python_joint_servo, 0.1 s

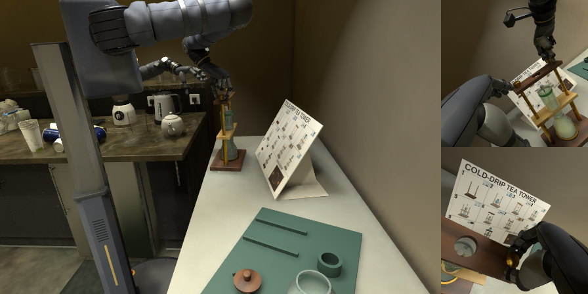R joints 96 8 -105 113 71 -105 147, 429 -16 1181, -1 1 -100, 73 -69 -1, 18, tips 14 30 124, 23 63 125, 5 62 124, -10 43 56, -22 42 51. L joints -17 48 19 120 108 -59 -47, 404 256 1190, 20 -52 -83, -53 65 -54, 96, tips 15 12 123, 21 -106 124, 4 -106 125, -13 -107 122, -28 -104 102. Torso joints 925. Camera 27 -992 1383, 34 86 -37, 92 -39 -7
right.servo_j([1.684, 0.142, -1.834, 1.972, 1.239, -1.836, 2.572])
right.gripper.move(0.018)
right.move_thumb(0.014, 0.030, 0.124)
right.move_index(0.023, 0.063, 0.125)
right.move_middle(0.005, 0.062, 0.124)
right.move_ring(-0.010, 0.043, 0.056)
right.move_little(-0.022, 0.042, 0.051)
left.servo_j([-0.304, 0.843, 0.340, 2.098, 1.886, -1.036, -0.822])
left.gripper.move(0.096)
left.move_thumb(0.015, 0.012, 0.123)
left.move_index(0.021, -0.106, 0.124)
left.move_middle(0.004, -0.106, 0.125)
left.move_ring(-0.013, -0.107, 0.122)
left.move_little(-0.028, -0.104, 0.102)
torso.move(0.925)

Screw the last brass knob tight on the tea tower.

right.servo_j([1.748, 0.048, -1.899, 1.804, 1.487, -1.834, 2.840])
right.gripper.move(0.004)
right.move_thumb(0.016, 0.040, 0.121)
right.move_index(0.023, 0.059, 0.124)
right.move_middle(0.005, 0.059, 0.123)
right.move_little(-0.021, 0.041, 0.052)
left.servo_j([-0.295, 0.847, 0.332, 2.095, 1.885, -1.034, -0.817])
